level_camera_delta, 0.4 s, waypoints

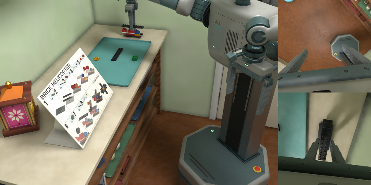R -88 873 1981, 0 100 0, 30 0 95, 38. L 332 650 809, 0 100 0, -51 0 86, 128. Base. Camera 1757, -3 60 80, 100 5 0

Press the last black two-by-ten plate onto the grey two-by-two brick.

R498492496500500500504 L500500499500500500500 B500500501
